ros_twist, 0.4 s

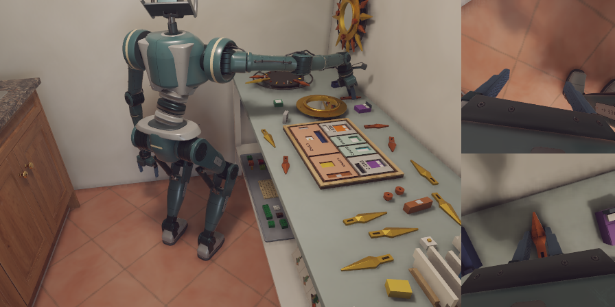R 522 -678 816, 22 -32 -92, -83 -55 0, 29. L 96 375 295, -1 1 -100, 0 -100 -1, 110. Base. Camera -1128 -887 1532, 73 40 -56, 46 -89 -4

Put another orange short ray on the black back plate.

right_twist: {linear: {x: 0.001, y: 0.002, z: 0.134}, angular: {x: 0.00, y: 0.00, z: 0.00}}
right_gripper: {position: 0.019}
left_twist: {linear: {x: 0.000, y: 0.000, z: 0.000}, angular: {x: 0.00, y: 0.00, z: 0.00}}
left_gripper: {position: 0.110}
cmd_vel: {linear: {x: 0.000, y: 0.000}, angular: {z: 0.000}}
